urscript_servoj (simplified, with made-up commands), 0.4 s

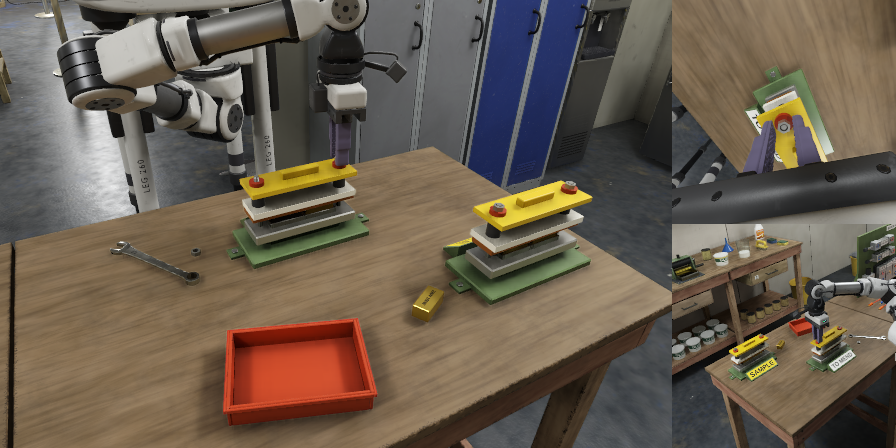R joints 49 117 -65 109 -56 102 -8, 620 101 999, 1 0 -100, 98 -21 1, 22. Torso joints 472. Base. Camera 1266 -254 1343, -74 40 -55, 47 88 1
servoj([0.8500, 2.0380, -1.1363, 1.9015, -0.9818, 1.7812, -0.1380])
rq_move(205)
set_torso([0.472])
set_base([0.000, 0.000, 0.0000])

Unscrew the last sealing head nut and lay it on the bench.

servoj([0.8544, 2.0413, -1.1336, 1.9047, -0.9817, 1.7767, 0.7849])
set_base([0.000, 0.000, -0.0001])
